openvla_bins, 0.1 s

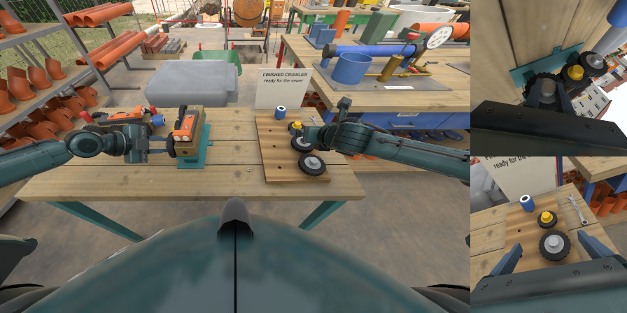R 258 -82 540, 5 -21 98, 100 5 -4, 110. L -241 -40 546, 59 -4 81, -1 -100 -5, 27. Base. Head 0 50. Camera 1296, 0 -64 -77

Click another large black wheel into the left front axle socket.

128 128 128 128 128 128 255 128 128 128 128 128 128 1 128 128 128 128 128
